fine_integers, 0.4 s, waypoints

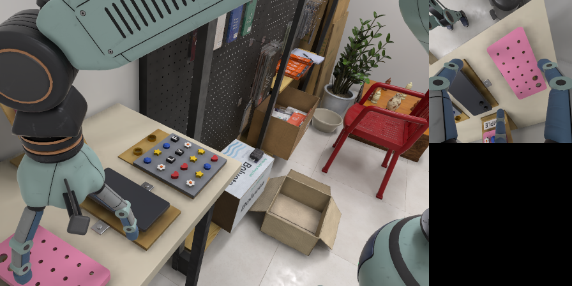R 362 477 84, -1 -1 -100, 65 76 -1, 140, tips 0 -78 146, 68 39 147, -68 39 147. Base. Camera 71 549 464, 52 -60 -60, -67 -73 15
36192,47654,8362,-10952,-29356,167,14029,0,-7834,14637,6754,3909,14686,-6757,3909,14686,0,0,0

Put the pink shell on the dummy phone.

36769,50272,5714,-11075,-29313,48,14074,0,-7826,14641,6748,3934,14616,-6752,3934,14615,-19,-19,0
